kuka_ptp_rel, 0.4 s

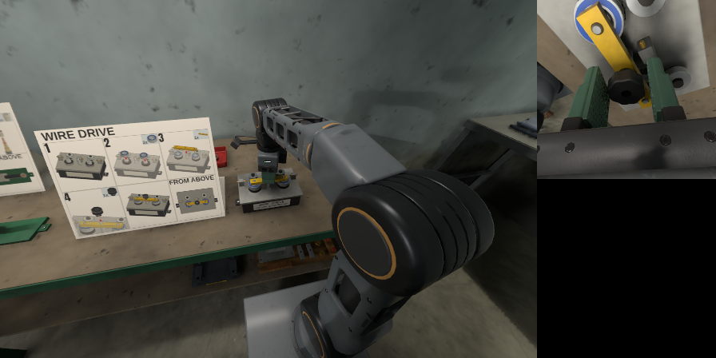R joints -10 -1 102 0 79 118, 423 66 114, 0 1 -100, 95 -30 0, 39. Torso joints 270. Base. Camera 21 150 483, 71 -14 -69, -20 -98 0

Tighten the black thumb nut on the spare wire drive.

PTP_REL {A1 0.00, A2 0.07, A3 -0.09, A4 0.11, A5 0.16, A6 -49.34}
